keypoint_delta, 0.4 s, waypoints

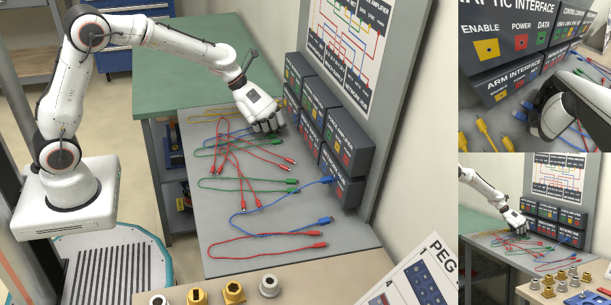R 125 769 1117, 27 92 28, 60 7 -80, 7, tips 24 47 155, 25 87 157, 9 62 105, -14 57 94, -30 55 85. Base. Camera 775, -2 62 78, 100 3 0

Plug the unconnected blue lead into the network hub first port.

R507507504502501496497500503t500500500i500499500m500500499r500500499l500500500 B500500500
